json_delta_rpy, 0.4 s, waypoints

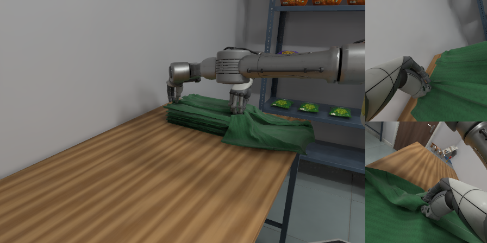R 556 1 88, 0 4 -100, 8 100 4, 0, tips 18 45 132, 25 61 135, 6 61 135, -11 56 132. L 887 8 86, 19 -18 -97, -71 66 -26, 0, tips 18 -46 133, 25 -62 135, 6 -62 135, -11 -57 131. Base. Camera 119 1051 475, 53 -76 -36, -82 -57 0

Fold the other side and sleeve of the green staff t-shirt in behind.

{"right": {"position": {"x": -0.2, "y": 4.7, "z": -0.7}, "rotation": {"roll": 0.0, "pitch": -0.1, "yaw": 0.0}, "thumb": {"thumb_x": 1.0, "thumb_y": 12.0, "thumb_z": -5.2}, "index": {"index_x": -1.6, "index_y": -9.6, "index_z": -3.7}, "middle": {"middle_x": -0.1, "middle_y": -4.4, "middle_z": -2.0}, "ring": {"ring_x": 0.0, "ring_y": 0.4, "ring_z": 0.0}}, "left": {"position": {"x": 0.0, "y": 3.7, "z": -0.6}, "thumb": {"thumb_x": 1.0, "thumb_y": -12.7, "thumb_z": -5.0}, "index": {"index_x": -1.5, "index_y": 10.0, "index_z": -3.9}, "middle": {"middle_x": -0.2, "middle_y": 6.3, "middle_z": -2.8}, "ring": {"ring_x": 0.0, "ring_y": 0.1, "ring_z": 0.0}}, "base": {"forward": 0.2, "left": 0.0, "turn_left": 0.0}}
